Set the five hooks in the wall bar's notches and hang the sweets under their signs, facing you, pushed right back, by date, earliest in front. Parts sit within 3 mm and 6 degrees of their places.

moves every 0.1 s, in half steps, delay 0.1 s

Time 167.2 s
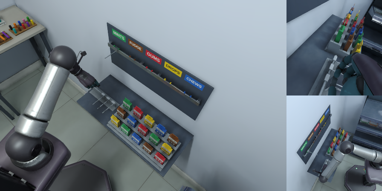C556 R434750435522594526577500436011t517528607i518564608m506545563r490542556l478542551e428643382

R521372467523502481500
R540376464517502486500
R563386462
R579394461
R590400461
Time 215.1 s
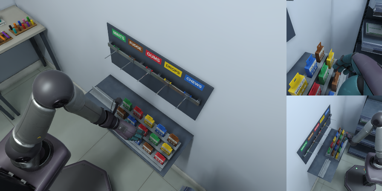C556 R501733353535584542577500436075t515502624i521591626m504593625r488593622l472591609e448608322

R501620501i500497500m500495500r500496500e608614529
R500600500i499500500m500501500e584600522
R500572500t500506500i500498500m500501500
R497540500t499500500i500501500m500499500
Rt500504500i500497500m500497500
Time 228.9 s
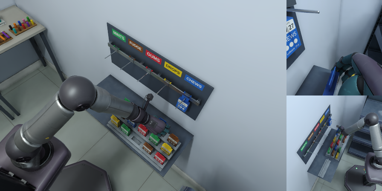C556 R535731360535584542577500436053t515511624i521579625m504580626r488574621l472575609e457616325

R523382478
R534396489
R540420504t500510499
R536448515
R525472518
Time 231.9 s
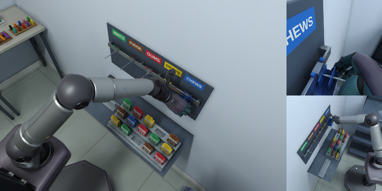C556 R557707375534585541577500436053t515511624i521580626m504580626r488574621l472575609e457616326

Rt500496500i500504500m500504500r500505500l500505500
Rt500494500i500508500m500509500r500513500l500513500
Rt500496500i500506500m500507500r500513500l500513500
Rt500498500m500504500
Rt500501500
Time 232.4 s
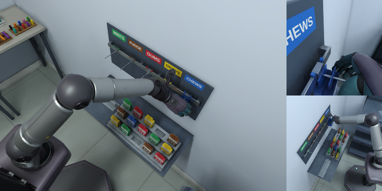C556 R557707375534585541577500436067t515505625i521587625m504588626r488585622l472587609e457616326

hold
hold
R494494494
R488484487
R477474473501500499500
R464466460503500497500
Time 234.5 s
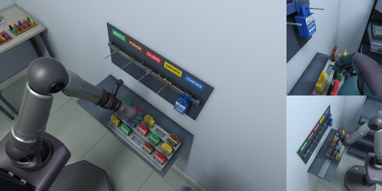C556 R499727374535584542577500436067t515506625i521588625m504588626r488588621l472590609e440606332

R466616522
R483606511
R493582504
R497552500
R499526499
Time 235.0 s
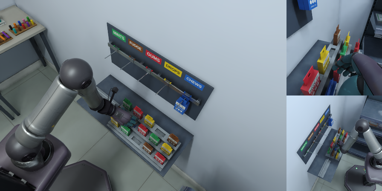C556 R493748378535584542577500436067t515506625i521588625m504588626r488588621l472590609e453622346

hold
hold
hold
R500510500
R501522501
R503540503e527540516
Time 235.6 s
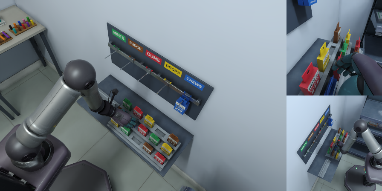C556 R493751378535584542577500436067t515506625i521588625m504588626r488588621l472590609e455625348

R506550503t500505500i500495500m500495500r500495500l500496500e531550518
R503550500
R501542499i500495500m500495500r500495500l500496500
R499526499t500504500i500495500m500495500r500495500l500496500
Rt500504500
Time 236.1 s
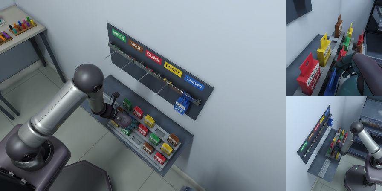C556 R494760379535584542577500436058t515510625i521583625m504584626r488584621l472586609e460634352

Rt500503500i500499500m500499499r500495500l500495500
Rt500508499i500496500m500498499
Rt500514499i500494500m500497499
Ri500493499
Rt500514498i500491499m500494499r500497500l500497500
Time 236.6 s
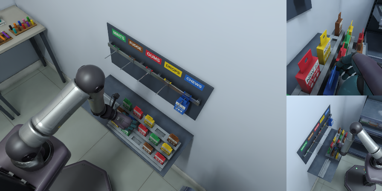C556 R494761379535584542577500436053t515514624i521582626m504582625r488578621l472580609e460635353

Ri499490499m500493499
R500492497
R500478497
R499456499
R499432499t501513499i500492499m500495499
R499408499t501512499i500493499
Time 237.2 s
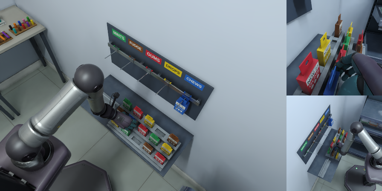C556 R494759379535584542577500436052t515513624i521580625m504581625r488575621l472577609e459632351

R499386499t501511499
R503372497i500494500m501496500
R509366495t500510499
R526374484e425414422
R552388470m500496499e438432421
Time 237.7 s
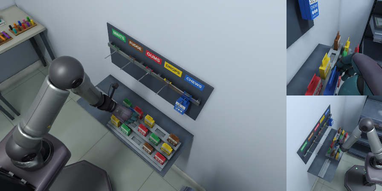C556 R495736379535584542577500436053t515513624i521581625m504581626r488575621l472577609e446613341

R579410455e459454428
R599430444e477472441
R610444439e494484453
R613452436e504492460
R615454435
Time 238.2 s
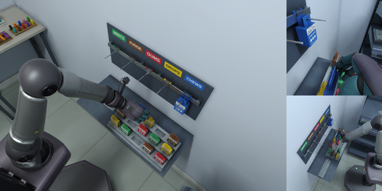C556 R510718370534584542577500436053t515513624i521581626m504581625r488575621l472577609e438603327

R615454435
R612456443
R607458459
R592464481
R569472503
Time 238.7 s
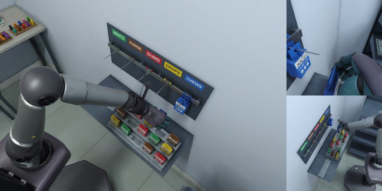C556 R534709359534584542577500436053t515513624i521581626m504581625r488575621l472577609e441604321

R542482512
hold
hold
hold
R497498500
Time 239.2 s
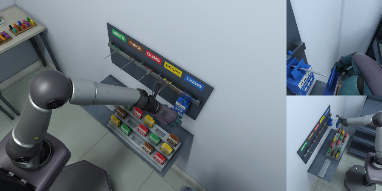C556 R544705360535584542577500436053t515513624i521581626m504581625r488575621l472577609e445606321

hold
R499498501
R504498507
R512500516501502499500
R523502527t501510499
R532504536503502500500
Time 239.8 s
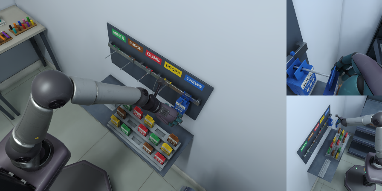C556 R545705362535584542577500436053t515513624i521581626m504581625r488575621l472577609e446607321

R536504540
R534504539500502500500
R527504535
R519504526
hold
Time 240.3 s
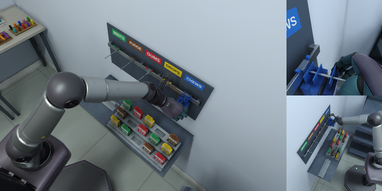C556 R552707370535584542576500435053t515513624i521581626m504581625r488575621l472577609e452612324

R503500506
hold
hold
hold
Rt501506500i500496500m500498500
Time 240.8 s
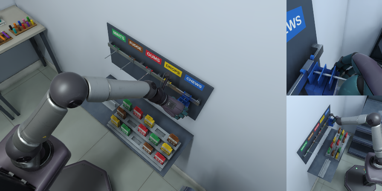C556 R553707371536584542576500435053t515513624i521581626m504581625r488575621l472577609e453613326

R499498499t500501500i500499500m500499500
Rt500498500i500502500m500502500r500502500l500502500
Rt500497500i500504500m500504500r500504500l500504500
Rt500493500i500507500m500507500r500511500l500510500
Rr500511500l501509500
Rt500496500i500503500m500503500r500509500
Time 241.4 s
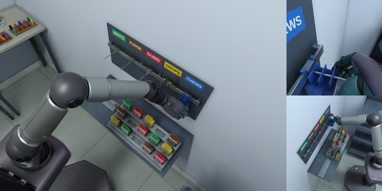C556 R554707371536584542576500435061t515509624i521585626m504585626r488580621l472582609e454613326

hold
Rt500501500l500501500
hold
R494494494l500502500
R488484487
R478474474500498500500
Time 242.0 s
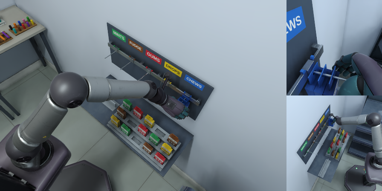C556 R553707371536584542576500435067t515506624i521588626m504588626r488588621l472589609e453613325

R463468458
R448474442
R425492430
R412516437
R406546474499498501500
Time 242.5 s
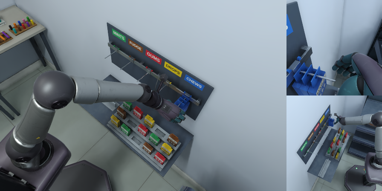C556 R546703362535584542576500436067t515506624i521588626m504588626r488588621l473589609e445606321

R408570513
R414586546e518516533
R421596562500500500500
R431602566
R442610561
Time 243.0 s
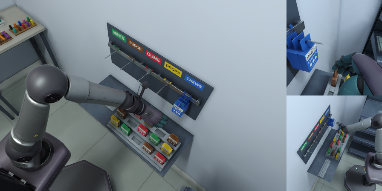C556 R527716364535584542577500436067t515506624i521588626m504588626r488588621l473589609e443606325

R458614551
R472610538
R484590524
R494562511
R497532503
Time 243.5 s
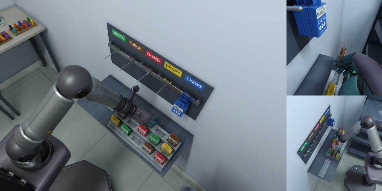C556 R519739374535584542577500436067t515506624i521588626m504588626r488588621l473589609e455619336

hold
R499502499
hold
hold
R500510500
R501522501
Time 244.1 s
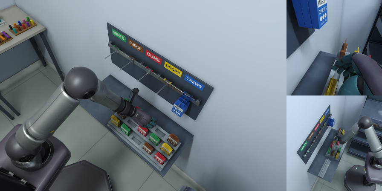C556 R519743375535584542577500436067t515506624i521588626m504588626r488588621l473589609e458622338

R503540503
R503552503t500505500i500495500m500495500r500495500l500497500
R501550501i500491500l500497500e532544511
R499542499t500505500i500497500m500495500r500495500l499498500
R499524499t500505500i500496500m500495500r500495500l499502499
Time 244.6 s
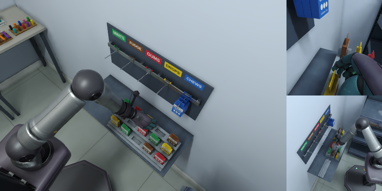C556 R520751376535584542577500436060t515509624i521584626m504585626r488585621l474584610e462628341

Rt500503500i500499500m500499500r500494500l499497498
Rt500508499i500496499m500499499
Rt500513499i500494499m500498499
Rt500513499i500493499m500497499
R499500499t500514499i500490500m500494500r500497500l500498500
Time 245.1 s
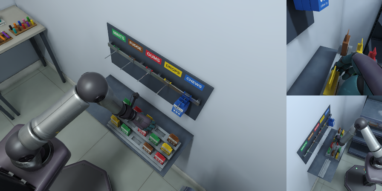C556 R520754376535584542577500436054t516513624i521582625m504582625r488578622l473579609e464631341

hold
Ri499490499
R499494499
R499482499i499492499m500495499
R499462499t500512499m500496499
R497440497t500511499i500493500
R494418494t500510499i500494499
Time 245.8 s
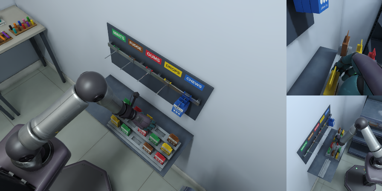C556 R520752376535584542577500436053t515513624i521581625m504581625r488575622l473577609e463629340

R492398491t500509499m500497499
R490384490
R490374490t501510499i500494500
R490372493t501511499
R489370494t501512499i500493500m500496500e415428449
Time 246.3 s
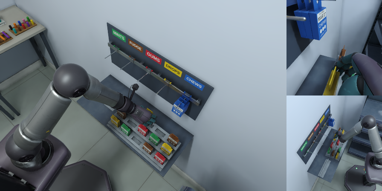C556 R518732374535584542577500436053t515513624i521581625m504581625r488575622l473577609e451614334

R494380503t501513499e425444453
R505394514t501514498i500491499m500495499r500499500l500499500
R515420524
R521450530t501512498i500492499
R519474523t501511499m500496500
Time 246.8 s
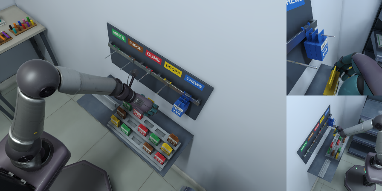C556 R518708376535584542577500436052t515513624i521581625m504581625r488575622l473577609e436603326

hold
Ri500493500
Rt501511499
Rt501510499i500494499
R499498499
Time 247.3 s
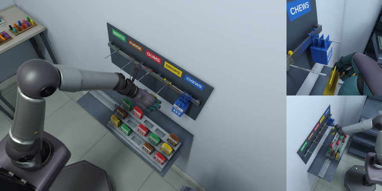C556 R521705379535584542577500436053t515513624i521581626m504581626r488574622l473577609e437603326

R500498500
R507500507
R517500517500502500500t500509499
R526502530
R536504543
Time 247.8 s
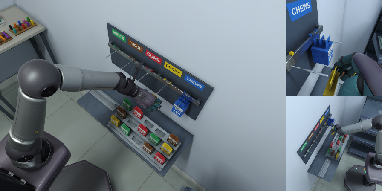C556 R522705380535584542577500436053t516513624i521581625m504581626r488574622l473577609e438603327

R548506559501502499500
R558506569503500497500
R558506566t500511499
R547506555
R534506539501500499500
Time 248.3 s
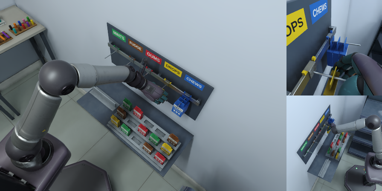C556 R532707392536583542576500435053t515512624i521580625m504581626r488574622l473577609e447611334

R523506527
R512504516
hold
hold
hold
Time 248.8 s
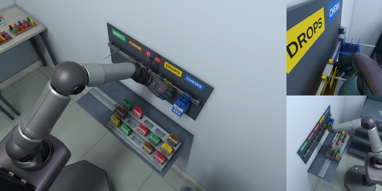C556 R537708399536583543576500435053t515512624i521580625m504581626r488574622l473577609e451615337

Rt501508499i500496500m500497499
Rt500503500i500499500m500499500
Rt500499500i500501500m500501500r500501500l500501500
Rt500497500i500503500m500503500r500504500l500504500
Rt500495500i500505500m500505500r500506500l500506500
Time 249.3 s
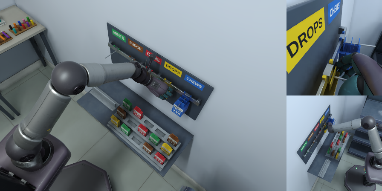C556 R537708399536583543576500435056t515511624i521582625m504582626r488575622l473577609e451615337

Rt500493500i500507500m500507500r500513500l500512500
Rt500495500i500504500m500504500l500509500
Rt500498500
Rl500501500
Rl500501500
